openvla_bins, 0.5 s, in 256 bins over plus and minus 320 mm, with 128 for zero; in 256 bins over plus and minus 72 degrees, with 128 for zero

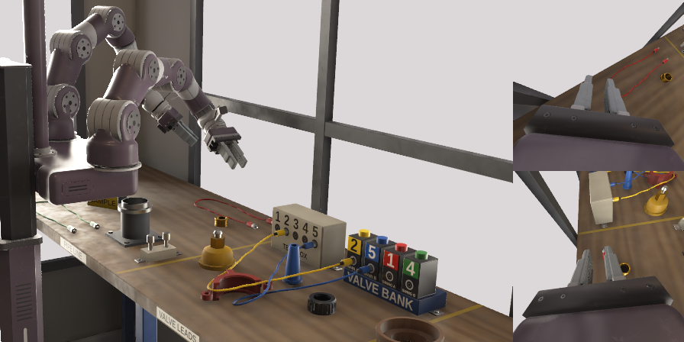R -54 -24 2110, 49 72 -49, -79 12 -61, 25. L -208 -100 2369, 72 69 10, -9 23 -97, 25. Base. Camera 631, 3 -97 -23

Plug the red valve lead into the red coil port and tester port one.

130 151 129 128 128 128 75 128 128 128 128 128 128 67 128 128 128
